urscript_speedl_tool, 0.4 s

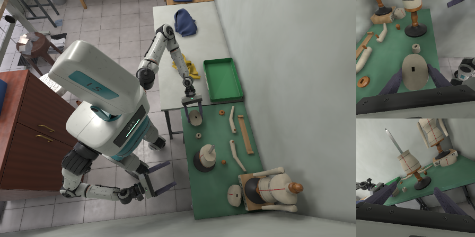R -62 1031 113, 88 18 44, 23 65 -72, 128. L 91 1115 478, 19 71 -68, -96 0 -27, 80. Base. Camera 1950, -2 92 40, 100 2 0

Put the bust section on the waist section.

speedl(in_tool([0.000, 0.000, 0.000, 0.00, 0.00, 0.00]), a=5) # right
rq_move(0) # right
speedl(in_tool([0.162, -0.007, -0.082, -0.01, 0.00, 0.02]), a=5) # left
rq_move(115) # left
set_base([0.000, 0.000, 0.000])
